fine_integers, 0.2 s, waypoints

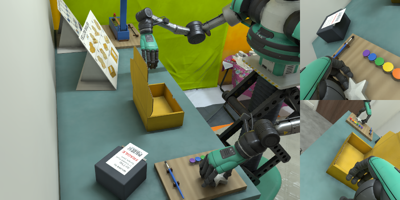R 514 -192 139, -1 0 -100, 1 100 0, 34, tips 15 22 124, 21 71 125, 4 72 126, -12 72 122, -27 74 109. L 486 400 33, 0 -1 -100, -97 25 0, 43, tips 15 -10 125, 21 -79 126, 4 -57 126, -12 -55 122, -28 -90 109. Base. Camera 866 865 689, -26 -79 -56, -96 29 4
51387,-19214,13854,-225,-31325,-27,3427,1516,2223,12437,2058,7144,12528,372,7156,12551,-1240,7195,12166,-2742,7388,10930,48618,39957,3268,19274,-24759,115,4272,1496,-1047,12453,2072,-7906,12559,418,-5732,12555,-1228,-5529,12200,-2792,-9038,10884,0,0,0

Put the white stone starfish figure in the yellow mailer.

51400,-19196,13851,-225,-31324,-23,3404,1549,2228,12400,2055,7164,12532,374,7177,12557,-1244,7239,12169,-2734,7372,10930,48607,39973,3172,19268,-24746,93,3936,1485,-1150,12452,2123,-7915,12562,418,-5182,12555,-1227,-5488,12192,-2764,-9060,10892,-2,0,0
